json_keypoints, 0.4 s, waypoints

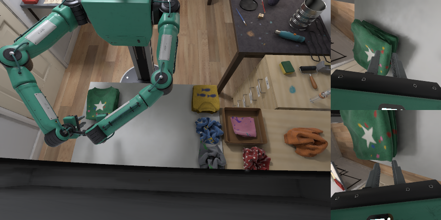R 612 -216 122, -62 0 -78, 78 9 -62, 26. L 595 -74 122, -60 -14 -79, 78 9 -62, 25. Base. Camera 866 271 970, -37 -3 -93, -5 100 -1
{"right": {"points": [686.4, -216.0, 215.8, 593.9, -218.6, 136.0, 629.9, -214.3, 107.4]}, "left": {"points": [667.1, -57.0, 216.5, 612.6, -71.7, 108.2, 577.0, -76.0, 136.2]}, "base": [0.0, 0.0, 0.000]}

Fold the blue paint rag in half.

{"right": {"points": [686.2, -212.2, 216.6, 593.7, -215.2, 136.8, 629.8, -211.0, 108.2]}, "left": {"points": [667.1, -53.4, 216.7, 612.6, -68.5, 108.5, 577.0, -72.6, 136.5]}, "base": [1.0, 68.3, 0.006]}
